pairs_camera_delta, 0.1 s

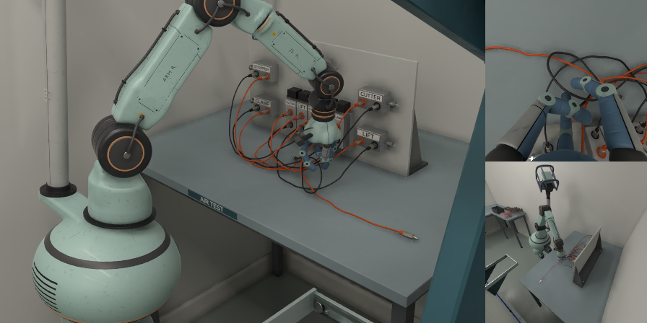R 206 15 1611, 2 85 52, -24 -50 83, 26, tips 0 28 103, 15 8 146, -15 9 146. Base. Camera 778, -4 -90 -43

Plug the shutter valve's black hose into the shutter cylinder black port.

position x=+0 y=+0 z=+0 grip=-3 thumb thumb_x=+0 thumb_y=+0 thumb_z=+0 index index_x=-4 index_y=-2 index_z=+0 middle middle_x=+4 middle_y=-2 middle_z=+0 | base forward=+0 left=+0 turn_left=+0.0
